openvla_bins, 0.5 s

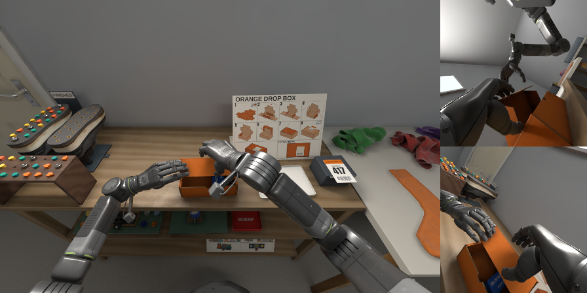R -34 55 559, -27 40 88, -55 -81 20, 62, tips 15 9 125, 21 85 126, 4 85 125, -12 86 122, -28 87 109. L -140 108 610, 83 -7 55, -47 43 77, 71, tips 9 -10 124, 21 -95 125, 4 -95 125, -12 -97 121, -28 -91 108. Base. Head 0 42. Camera 1409, 0 -73 -69

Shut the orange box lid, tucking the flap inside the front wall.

119 128 146 129 139 141 164 128 128 128 128 128 128 128 128 128 128 128 128 128 128 128 128 128 128 128 128 128 211 128 128 128 128 128 128 128 128 128 128 128 128 128 128 128 128 128 128 128 128
